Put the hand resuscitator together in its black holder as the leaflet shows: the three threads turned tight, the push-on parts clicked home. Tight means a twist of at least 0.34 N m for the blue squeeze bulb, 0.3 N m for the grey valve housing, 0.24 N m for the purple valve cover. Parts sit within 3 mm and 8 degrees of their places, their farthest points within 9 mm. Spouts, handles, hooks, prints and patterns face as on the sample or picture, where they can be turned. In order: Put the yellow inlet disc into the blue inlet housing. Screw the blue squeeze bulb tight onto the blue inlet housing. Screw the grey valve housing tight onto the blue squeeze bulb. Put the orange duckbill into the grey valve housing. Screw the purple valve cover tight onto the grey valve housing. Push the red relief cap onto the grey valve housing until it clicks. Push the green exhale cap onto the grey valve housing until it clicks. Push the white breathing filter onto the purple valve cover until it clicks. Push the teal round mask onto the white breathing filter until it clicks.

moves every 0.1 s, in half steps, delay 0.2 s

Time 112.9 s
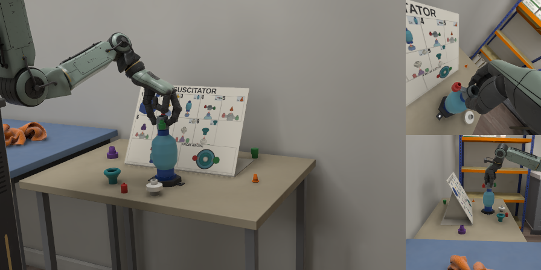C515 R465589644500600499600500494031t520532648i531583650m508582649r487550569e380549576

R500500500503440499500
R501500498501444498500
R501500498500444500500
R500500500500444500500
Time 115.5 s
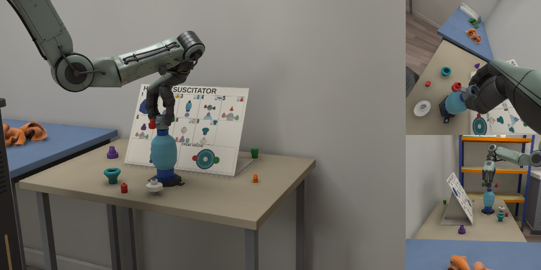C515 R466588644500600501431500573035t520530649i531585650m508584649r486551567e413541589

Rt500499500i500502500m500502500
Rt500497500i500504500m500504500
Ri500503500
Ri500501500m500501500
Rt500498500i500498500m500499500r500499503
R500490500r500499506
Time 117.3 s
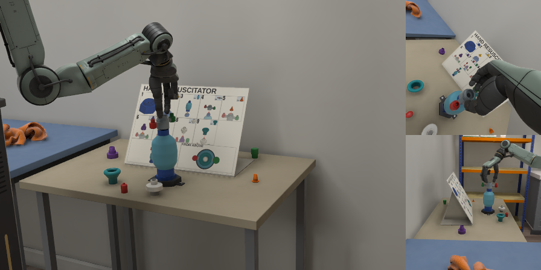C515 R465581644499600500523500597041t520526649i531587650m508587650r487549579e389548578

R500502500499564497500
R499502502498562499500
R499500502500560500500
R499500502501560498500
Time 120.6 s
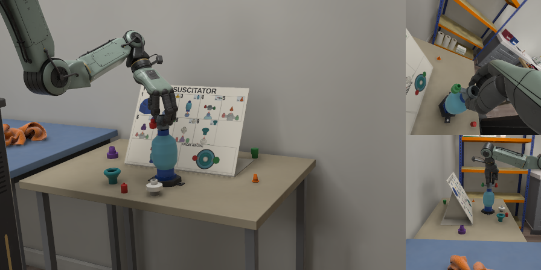C515 R465589644500600500565500424032t520531648i531582649m508581649r487549576e394545596

R498498499500428500500r500501497
R499498497500420500500t501517496i499491498r500501497
R499498497501422498500t501520495i498489498m499490497r500501497
R500498500503426499500t502524493i498488497m499488496r500501497
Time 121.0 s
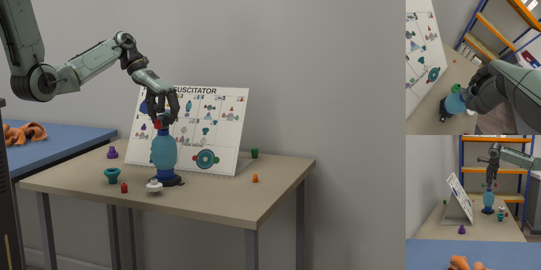C515 R465588644499600499596500470032t520531648i531582649m508581649r487550571e386548584

R500498500503432499500r500501497
R498498499501436498500r500501498
R498498499500438500500i499488497m500489496r500501499
R500498500502440501500
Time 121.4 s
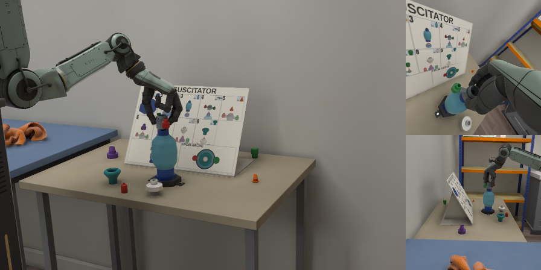C515 R465588644500600499599500515031t520531648i531582649m508581649r487551568e379549574

R500500500502442501500
R500500500500444500500
R501498498500444500500
R501498498502444501500
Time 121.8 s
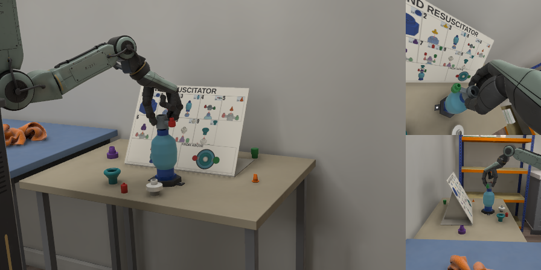C515 R465588644500600499579500561031t520531648i531582649m508581649r487551568e377549572

R500500500502442501500
R500500500500442500500t500523493
R501500498500438500500
R501500498499434502500
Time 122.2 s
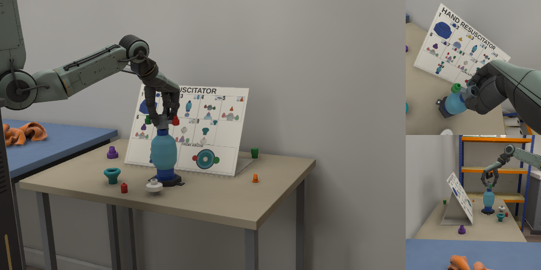C515 R465588644501600500545500589031t520531648i531582649m508581649r487551568e381549575

R501500498499430502500
R501500498500424500500
R501500498500418500500
R500500500497414501500
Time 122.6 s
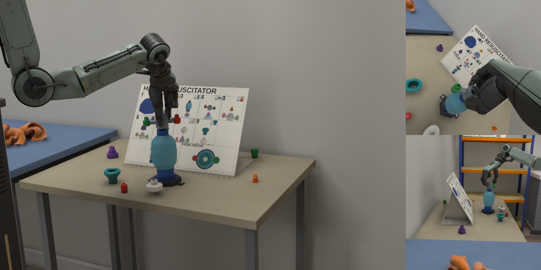C515 R465588644501600501498500600031t520531648i531582649m508581649r487551568e393548580

R502500501497416501500
R502500501499430502500
R500500500499448502500
R498498499497470501500
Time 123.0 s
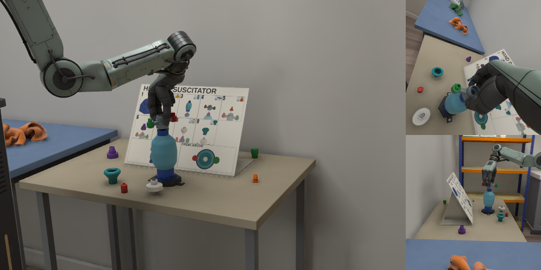C515 R466588644501600501441500581031t519531648i531582649m508581649r487551568e410543587

hold
R500500500
hold
hold
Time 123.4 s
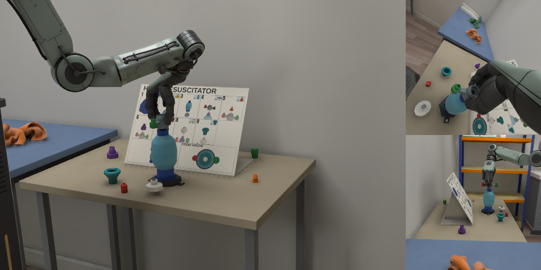C515 R466588644500600500431500573031t519531648i531582649m508581649r487551568e413541589

R500498500
R500494500
R498490499
R500488500
R500490500
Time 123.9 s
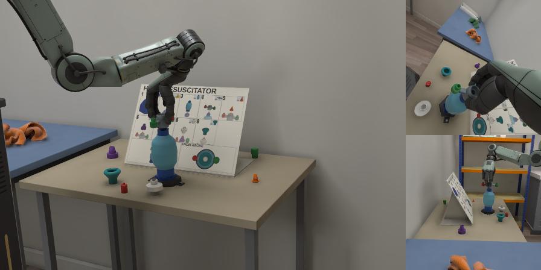C515 R466587644501600500431500573031t519531648i531582649m508581649r487551568e413541589

R500490500
hold
hold
hold
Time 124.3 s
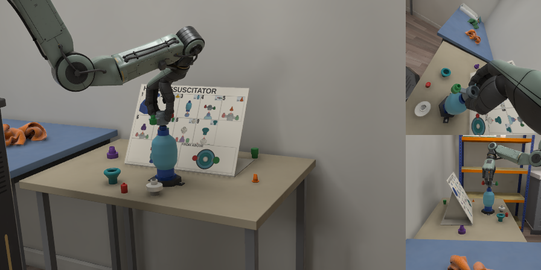C515 R466585644500600500431500573031t519531648i531582649m508581649r487551568e413541589

R500500500500508500500
R500498500500516500500
R500498500500520500500
R500500500500522500500
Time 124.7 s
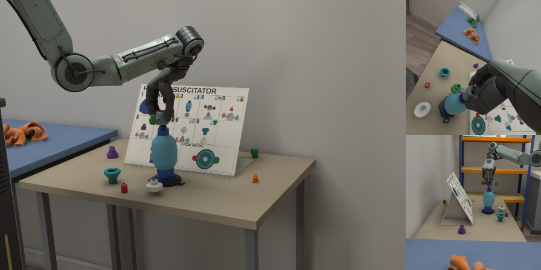C515 R466585644500600500436500577031t519531648i531582649m508581649r487551568e412542589

R500500500502522501500
R500498500502522501500
R499498502500522500500
R499500502500522500500t502523494
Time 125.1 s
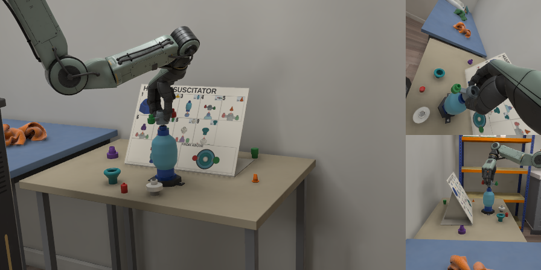C515 R466585644500600500452500588031t519531648i531582649m508581649r487551568e408543586

R500500500500522500500
R500500500500522500500
R500498500500522500500
R500498500500522500500
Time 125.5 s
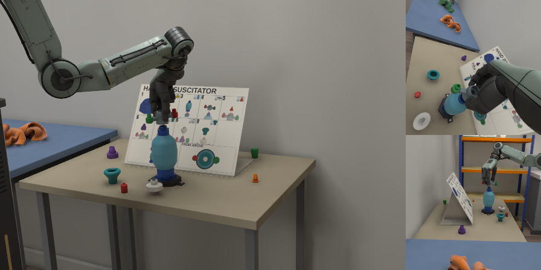C515 R466585644500600500467500595031t519531648i531582649m508581649r487551568e404545584

R500500500500520500500
R500500500502518501500
hold
R500500500500502500500
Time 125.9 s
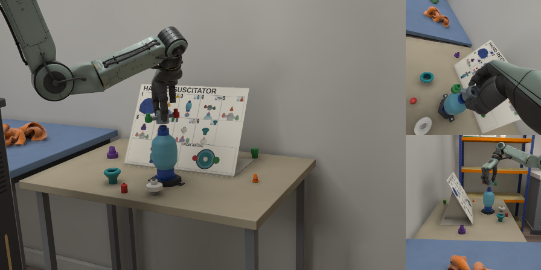C515 R466585644499600501481499598031t519531648i531582649m508581649r487551568e400546582

hold
hold
hold
R500502500
R502506501
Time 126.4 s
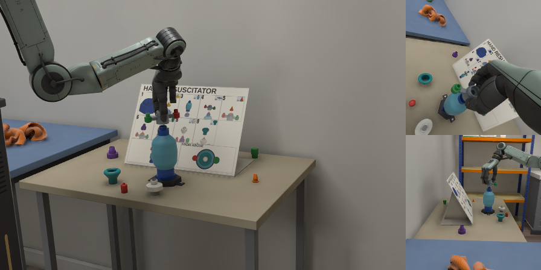C515 R466585644499600501481499598031t519531648i531582649m508581649r487551568e400546582

R502510501499502502500
R500510500
R500510500
R500508500
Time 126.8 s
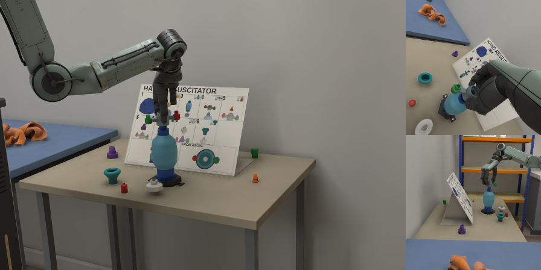C515 R466587644498600500482500598031t519531648i531582649m508581649r487551568e400546582

R500508500
R500508500
R500510500
R500512500
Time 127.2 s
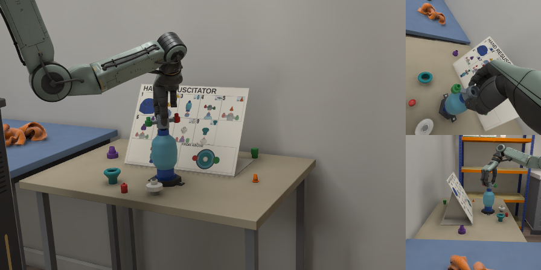C515 R466588644498600500482499598031t519531648i531582649m508581649r487551568e400546582

R500500500
Rt503524493i498488497
hold
R500500500
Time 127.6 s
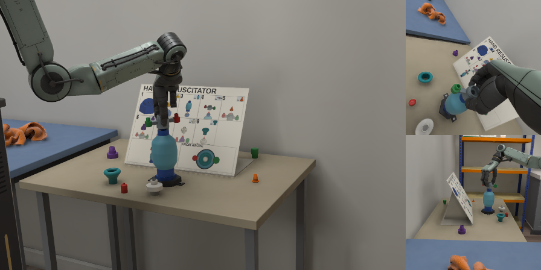C515 R466588644498600500482500598031t519531648i531582649m508581649r487551568e400546582

hold
hold
R500502500500522500500
R500502500500546500500
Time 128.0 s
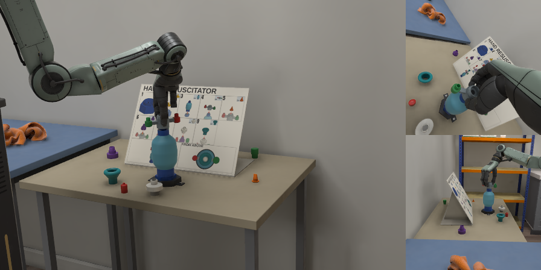C515 R466588644498600500482500598031t520531648i531582649m508581649r487551568e400546582

R498502499500560500500
R498502499498570499500
R498502499499572497500
R499502497501566498500
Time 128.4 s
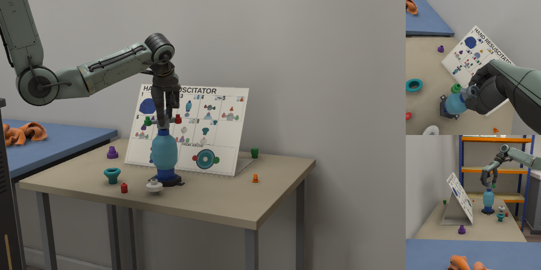C515 R466588644498600500525501597031t520531648i531582649m508581649r487551568e389548578

R499502497501562498500
R498502499500562500500
R498502499500560500500
R500502500501558498500
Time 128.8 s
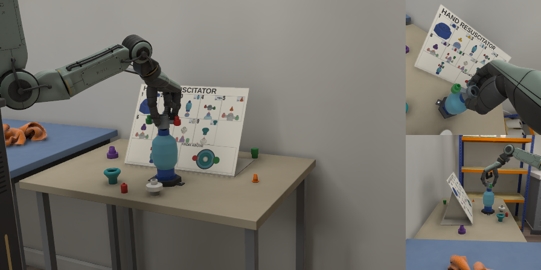C515 R466588644498600501572500570031t520531648i531582649m508581649r487551568e379549574

R500502500499556497500
R498502499498556499500
R498502499500558500500
R500502500500558500500
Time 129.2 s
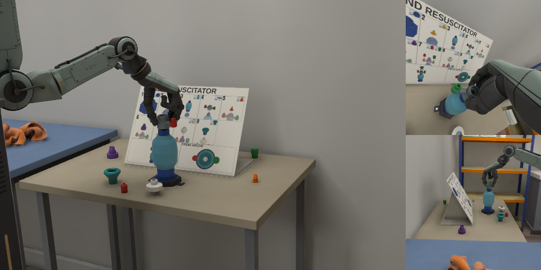C515 R466588644500600502594500533031t520531648i531582649m508581649r487551568e376549572

R500504500499560502500
R499504502499564502500
R499504502500568500500
R498504499500574500500
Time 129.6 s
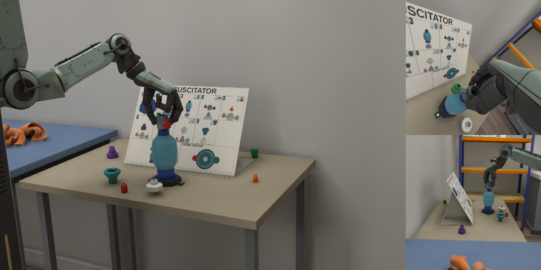C515 R466588644500600502600500492031t520531648i531582649m508581649r487551568e381549576

R498504499499580502500
R499504502498578503500t501513497i499493498m500494498
R499504502496566502500t500501500i500499500m500499500
R500502500497544501500t500499500i500501500m500501500
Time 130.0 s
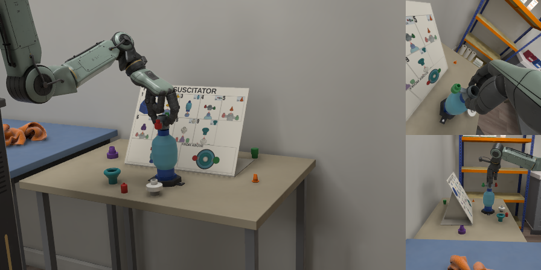C515 R465589644502600502575500434032t520530648i531582649m508581649r487551568e389547589

R498502499499520502500
Rt501500500i500501500m500501500
Ri500501500m500501500
Rt500497500i500504500m500504500
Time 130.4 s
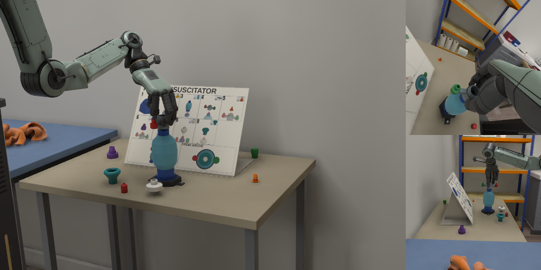C515 R465589644502600501565500424035t520528648i531583650m508582650r487551568e393546594

Rm500503500
hold
Ri500499500m500501500r500499501
R502492501r500498506
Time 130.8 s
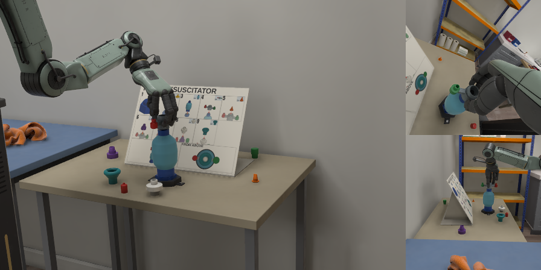C515 R465589644501600501565500424042t520525648i531587650m508585650r487551568e393546594

R501478503499500502500i500499500m500501500r500497508
R500468504499496502500r500498508
R501466505499484502500r500500506
R500474500499472502500i499501500r500500504
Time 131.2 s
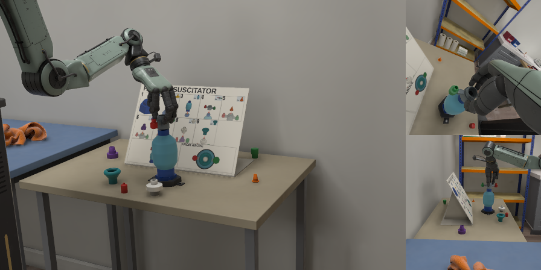C515 R465585644501600500566500425041t520525648i531586650m508586650r487548575e393545595

R499488497500460500500
R498498499500446500500
R500500500500430500500
R500500500500422500500
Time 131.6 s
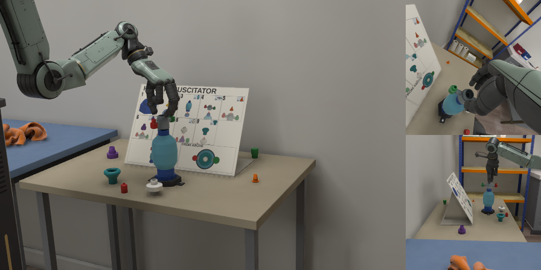C515 R465581644499600499589500454042t520525648i530587650m508586650r487548579e389547589

R498500499501426498500
R499500497503430499500
R499500497503432499500
R500500500501436498500
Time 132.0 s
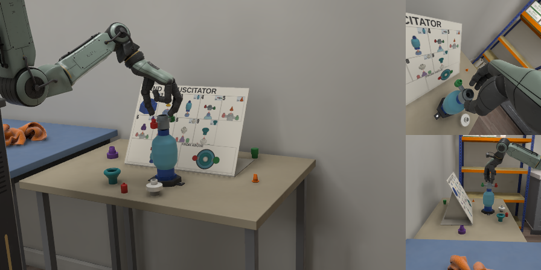C515 R465581644499600499600501509042t520525648i530587650m508586650r487548579e382549577

R500500500501438498500
R500500500502440501500
R500500500502440501500
R501500498500440500500
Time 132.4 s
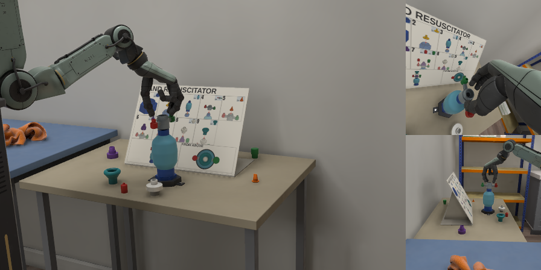C515 R465581644500600499587501549042t520525648i530587650m508586650r487548579e378549573

R501500498500440500500
R503500499502438501500
R503502499500436500500
R500502500500434500500t500499500i500501500m500502500
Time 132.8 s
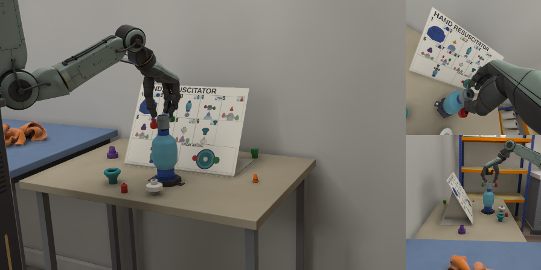C515 R465581644500600500550500586042t520525648i530587650m508586650r487548579e381549575

R500500500499430502500t500497500i500503500m500504500
R501500498499424502500
R503500499499418502500
R503500499499414502500
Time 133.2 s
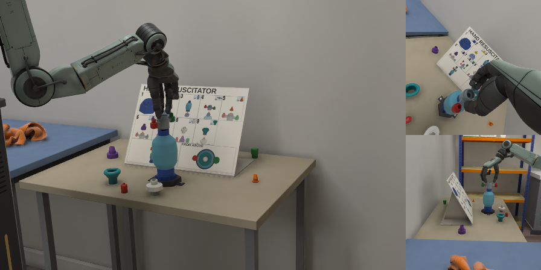C515 R465581644501600500505500600047t520523648i530589650m508590650r487548579e393548580

R502500501499416502500
R500500500499432502500
R500504500499448502500
R497516501499460502500
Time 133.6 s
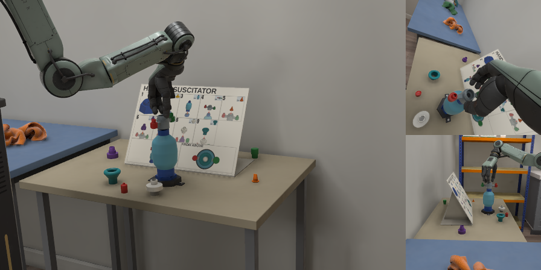C515 R466581644501600501447500585048t520523648i530590650m508590650r487548579e409543587

R499528502498472499500t500503500i500498500m500498500
R500532500498488499500t500506500i500495500m500494500
R501528498t500509500i500492500m500491500
Rt500511500i500490500m500490500
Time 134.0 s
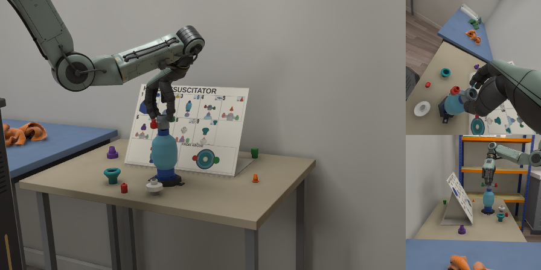C515 R466586644501600500430500571043t520525648i530588650m508588650r487548579e414541590

R500504500500500500500t500499500i500501500m501500500
Rt501508498i500499499m500497498r500500498
Rt501518495i499494498m500492496r500500496
R500500500500506500500t502523494i499490498m499489496
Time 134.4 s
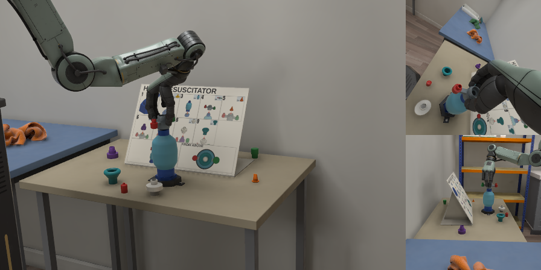C515 R466588644500600500430500571035t520529648i530583650m508584650r487548579e414541590

R498498499500524500500t501521494i499491498r500500496
R498500499500544500500t501518495r500500497
R498500499500566500500t501514497i499493499m500490498r500500497
R498500499500580500500t502515497r500501497
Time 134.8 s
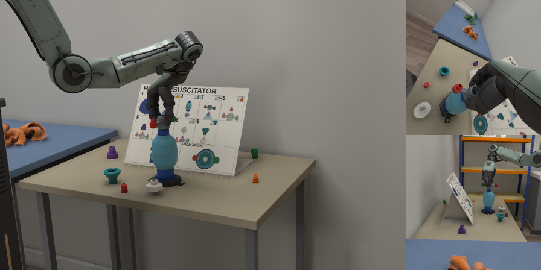C515 R466589644500600500450500586032t519532648i530582649m508584649r487548573e409543587

R497500501501586498500t502517496i499492498m500489497r500501497
R498500499501586498500t502521494i499491497m500488496r500501497
R500502500501580498500t503523493i499490497m499487495r500501497
R499502502499574497500
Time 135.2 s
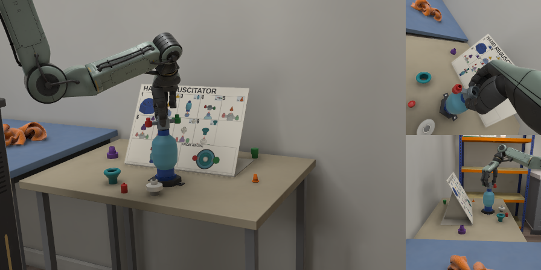C515 R465589644500600500504500600032t519531648i530581649m508583650r487549570e392548579

R497500501498570499500r500502498
R498500499500564500500m500488496
R500500500501558498500
R500500500499556497500
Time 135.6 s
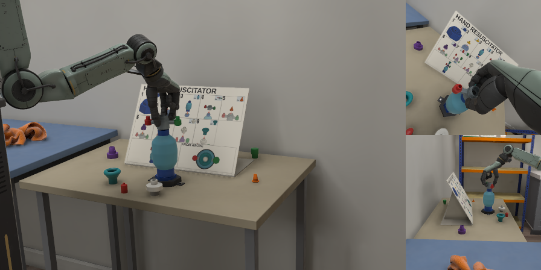C515 R465589644499600500559501581031t520531648i531581649m508583649r487551567e380549575

R499500502498556499500
R499500502500556500500
R499500502501556498500
R500500500500558500500
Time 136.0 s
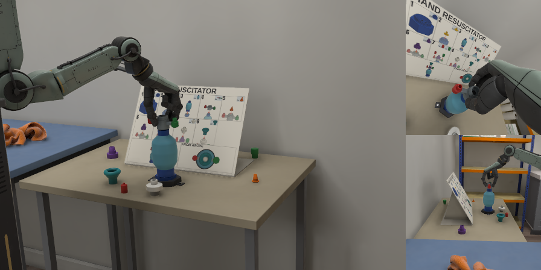C515 R465589644500600500587500549031t520532648i531581649m508583649r487552567e376549572

R500500500500560500500
R501500503500560500500
R501500503500562500500
R502500501499566502500
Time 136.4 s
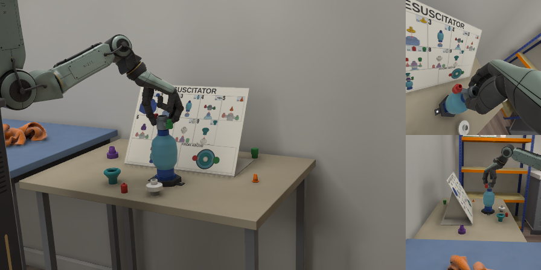C515 R465589644500600500599500511031t520532648i531581649m508583649r487552567e379549574

R500500500499572502500
R499500502500578500500
R499500502499582502500t502519495i499492498m500489497
R502500501499570502500t501508498i499497499m500495498
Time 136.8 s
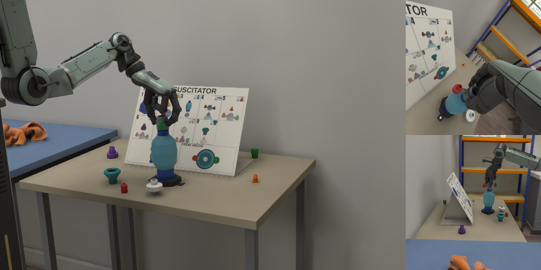C515 R465589644500600501587500450031t520532648i531581649m508583650r487552567e386548585

R502500501499554502500t500499500i500501500m499500500
R500500500499532502500m500501500
R498500499499512502500i500501500
Rt501500500i500501500m500501500
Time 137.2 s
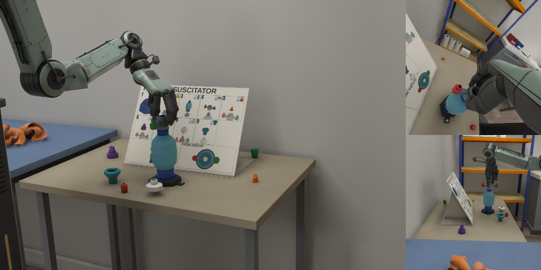C515 R465589645500600500565500424035t519529648i531583649m507584650r487552567e393545595

Rt500498500i500502500m500502500
Rt500497500i500503500m500503500
Rm500502500
Rt500499500i500501500
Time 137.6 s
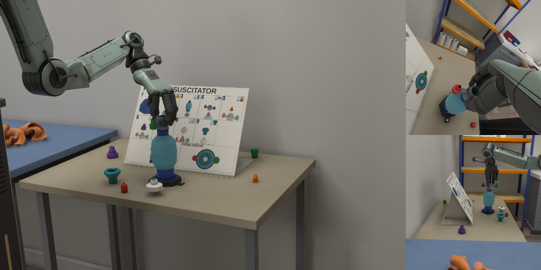C515 R465589644500600500565500424039t520528648i531585649m508586650r487552567e393545596

R501498498t500499500m500499500r500498505
R500488500r500497507
R500474500r500498509
R502468501500490500500r500499507
R500470500500478500500r500500505
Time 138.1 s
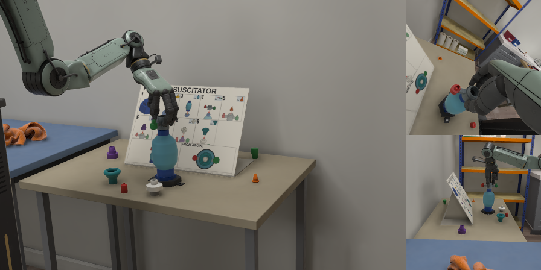C515 R465587644500600500565500424041t520526648i531586649m508586650r487549573e394545596

R498480499500466500500
R498492499500456500500
R498500499500442500500r500500501
R500500500500426500500m500501500
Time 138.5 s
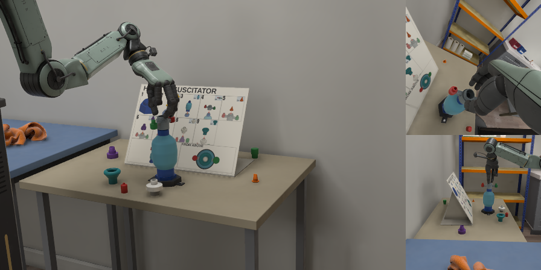C515 R465582644499600500579501438041t520526648i531586649m508586650r487549579e390547591

R499500497501422498500
R499500497501426498500
R498500499501430498500i500501501
R500500500503434499500
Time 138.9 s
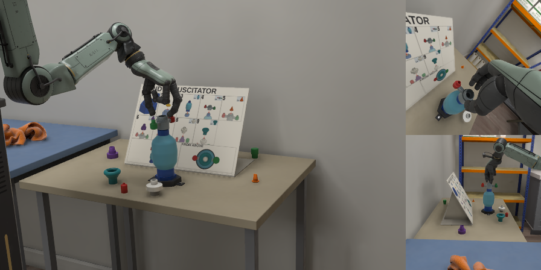C515 R465582644499600499600501495041t520526648i531586649m508587650r487549580e382549579

R500502500502438501500
R500500500500440500500
R500500500501440498500
R501500498503440499500
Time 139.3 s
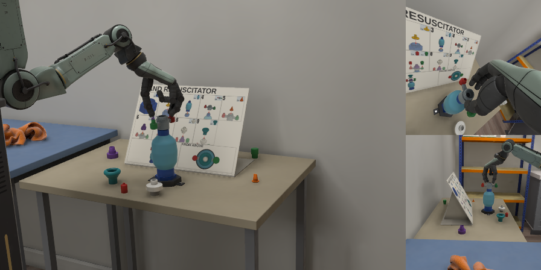C515 R465582644500600499591501543042t520526648i531587650m508587650r487549580e378549573

R501500498502440501500
R501500498500440500500
R500502500500438500500
R502500501500434500500
